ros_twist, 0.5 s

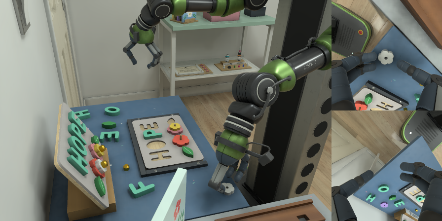R 375 -289 881, 0 0 -100, -66 75 0, 50, tips 0 -34 131, 12 33 132, -12 33 132. L 372 267 778, 0 0 -100, 90 44 0, 37, tips 0 28 130, 12 -26 130, -12 -27 130. Base. Camera 709 667 1268, -35 -79 -50, -91 41 0

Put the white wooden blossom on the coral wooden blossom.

right_twist: {linear: {x: 0.000, y: 0.000, z: 0.000}, angular: {x: 0.00, y: 0.00, z: 0.00}}
right_gripper: {position: 0.050}
right_thumb: {thumb_x: 0.000, thumb_y: 0.000, thumb_z: 0.000}
right_index: {index_x: 0.000, index_y: 0.000, index_z: 0.000}
right_middle: {middle_x: 0.000, middle_y: 0.000, middle_z: 0.000}
left_twist: {linear: {x: 0.000, y: 0.000, z: -0.024}, angular: {x: 0.00, y: 0.00, z: 0.01}}
left_gripper: {position: 0.037}
left_thumb: {thumb_x: 0.000, thumb_y: 0.000, thumb_z: 0.000}
left_index: {index_x: 0.000, index_y: 0.000, index_z: 0.000}
left_middle: {middle_x: 0.000, middle_y: 0.000, middle_z: 0.000}
cmd_vel: {linear: {x: 0.000, y: 0.000}, angular: {z: 0.000}}
